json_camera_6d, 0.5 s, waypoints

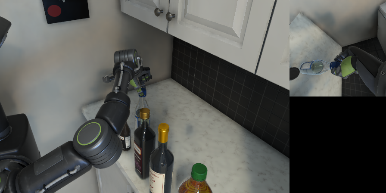R -15 -27 946, 33 78 53, -2 -55 83, 25, tips 16 27 113, 26 67 113, 6 69 115, -12 47 57, -26 45 52. Camera 737, 0 -84 -55
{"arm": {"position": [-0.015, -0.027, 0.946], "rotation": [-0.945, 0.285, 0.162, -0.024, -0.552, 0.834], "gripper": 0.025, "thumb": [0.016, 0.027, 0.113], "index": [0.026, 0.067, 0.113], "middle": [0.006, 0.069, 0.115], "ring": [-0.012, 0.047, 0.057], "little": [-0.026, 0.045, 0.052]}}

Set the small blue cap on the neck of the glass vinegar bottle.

{"arm": {"position": [-0.015, -0.027, 0.948], "rotation": [-0.880, 0.079, 0.468, 0.367, -0.513, 0.776], "gripper": 0.010, "thumb": [0.017, 0.033, 0.112], "index": [0.026, 0.066, 0.113], "middle": [0.006, 0.064, 0.114], "ring": [-0.012, 0.047, 0.057], "little": [-0.026, 0.045, 0.052]}}
